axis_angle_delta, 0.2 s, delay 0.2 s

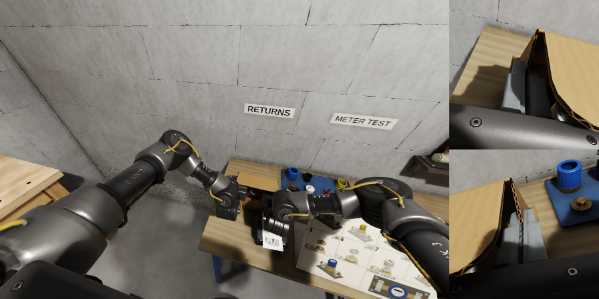R 608 -104 151, 95 -6 -29, -7 -100 -2, 2. L 616 78 151, 96 -2 -29, -2 -100 2, 2. Base. Head 14 39. Camera 134 21 732, 75 19 -63, 25 -97 0

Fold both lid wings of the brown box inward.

right position: 0.0 0.0 0.1; rotation: -0.23 0.27 -0.94 0.1; gripper: 2.0
left position: -0.1 0.0 0.0; rotation: -0.95 0.14 -0.29 0.2; gripper: 0.0
base: 0.0 0.0 0.0
